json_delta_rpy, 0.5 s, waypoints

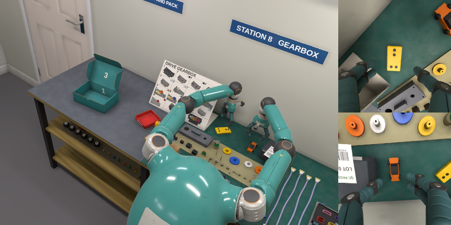R 653 -62 97, 1 0 -100, 1 100 0, 48, tips 0 -33 145, 12 32 146, -12 32 146. L 669 132 94, 1 0 -100, -70 -71 0, 81, tips 0 50 145, 12 -49 147, -12 -48 147. Base. Camera -697 -295 1273, 65 40 -64, 58 -81 9

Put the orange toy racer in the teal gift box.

{"right": {"position": {"x": 0.8, "y": -0.5, "z": -12.3}, "rotation": {"roll": -0.1, "pitch": 0.1, "yaw": 0.4}, "thumb": {"thumb_x": 0.0, "thumb_y": -0.1, "thumb_z": 0.1}, "index": {"index_x": 0.0, "index_y": 0.4, "index_z": 0.1}, "middle": {"middle_x": 0.0, "middle_y": 0.4, "middle_z": 0.1}}, "left": {"position": {"x": -0.2, "y": 1.0, "z": -10.2}, "rotation": {"roll": 0.1, "pitch": 0.1, "yaw": 0.0}, "grip": 0.54, "thumb": {"thumb_x": 0.0, "thumb_y": -5.4, "thumb_z": 0.0}, "index": {"index_x": 0.0, "index_y": 7.9, "index_z": 0.0}, "middle": {"middle_x": 0.0, "middle_y": 8.0, "middle_z": 0.0}}, "base": {"forward": -0.2, "left": 0.1, "turn_left": 0.0}}
